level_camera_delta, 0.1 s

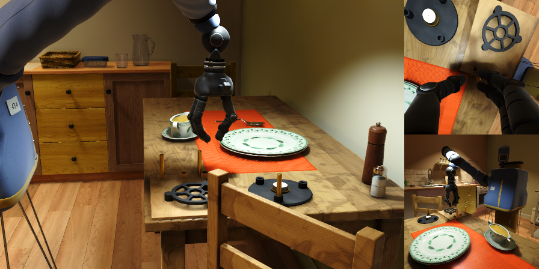R 30 368 1234, -3 100 -7, -93 -5 -35, 21, tips 0 -22 177, 15 21 178, -15 22 178. Base. Camera 1254, 0 29 96, 100 -1 0

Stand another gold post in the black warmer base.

R471504517500500503501t500500500i500500500m500499500 B500500500
